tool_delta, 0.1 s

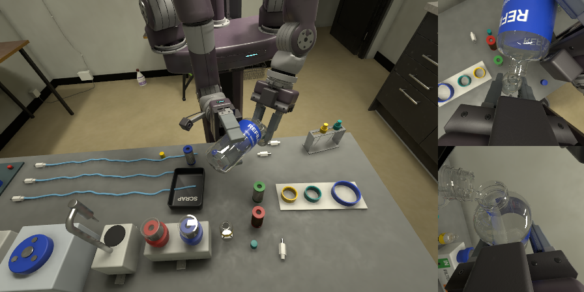R 11 327 274, 28 -2 -96, 5 -100 4, 63. L 83 382 373, -30 88 -37, -78 0 63, 33. Base. Camera 596, -5 75 66, 100 7 0

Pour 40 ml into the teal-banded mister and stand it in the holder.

R500496500502500505490 L500500500500500500467 B500500500
